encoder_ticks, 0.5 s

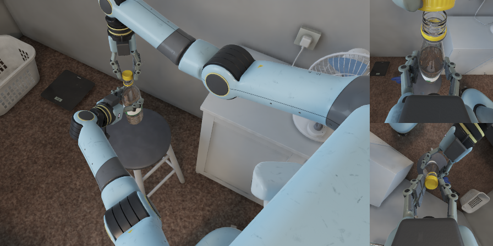R joints 66 -12 35 3 -106 -136, 633 -86 1134, -9 12 -99, 54 84 5, 32. L joints 42 -13 40 53 -61 -86, 633 -85 1018, 27 -84 -47, -96 -29 -3, 55. Torso joints 630. Camera 109 187 1799, 37 -36 -86, -68 -73 2
2803,1911,2451,2079,846,504,32,2522,1903,2498,2646,1349,1070,55,630

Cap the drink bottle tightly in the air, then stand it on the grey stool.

2762,1900,2513,2051,842,501,21,2520,1903,2503,2646,1347,1071,52,630
